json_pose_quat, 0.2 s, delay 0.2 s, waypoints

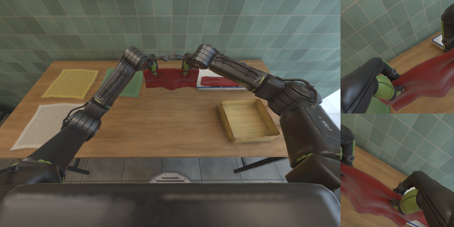R 627 -74 157, 18 14 -97, 98 -1 18, 1, tips 16 32 125, 24 50 126, 7 46 125, -10 43 56, -22 41 51. L 631 76 150, 18 -16 -97, -98 0 -18, 0, tips 16 -35 125, 25 -50 125, 6 -46 124, -10 -43 56, -22 -42 51. Base. Head 0 57. Camera 94 0 585, 54 0 -84, 0 -100 0
{"right": {"position": [0.627, -0.074, 0.157], "rotation": [0.013, 0.701, 0.705, 0.112], "gripper": 0.001, "thumb": [0.016, 0.032, 0.125], "index": [0.024, 0.050, 0.126], "middle": [0.007, 0.046, 0.125], "ring": [-0.010, 0.043, 0.056], "little": [-0.022, 0.041, 0.051]}, "left": {"position": [0.631, 0.076, 0.150], "rotation": [0.007, -0.697, 0.707, -0.120], "gripper": 0.000, "thumb": [0.016, -0.035, 0.125], "index": [0.025, -0.050, 0.125], "middle": [0.006, -0.046, 0.124], "ring": [-0.010, -0.043, 0.056], "little": [-0.022, -0.042, 0.051]}, "base": [0.000, 0.000, 0.000], "head": [-0.002, 0.999]}

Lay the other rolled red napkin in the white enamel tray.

{"right": {"position": [0.627, -0.075, 0.157], "rotation": [0.013, 0.700, 0.705, 0.113], "gripper": 0.000, "thumb": [0.017, 0.053, 0.118], "index": [0.021, 0.040, 0.122], "middle": [0.005, 0.039, 0.121], "ring": [-0.011, 0.044, 0.056], "little": [-0.021, 0.041, 0.051]}, "left": {"position": [0.631, 0.076, 0.149], "rotation": [0.007, -0.696, 0.708, -0.119], "thumb": [0.017, -0.054, 0.118], "index": [0.022, -0.041, 0.122], "middle": [0.006, -0.041, 0.121], "little": [-0.021, -0.041, 0.052]}, "base": [0.004, -0.015, -0.002], "head": [-0.010, 0.996]}
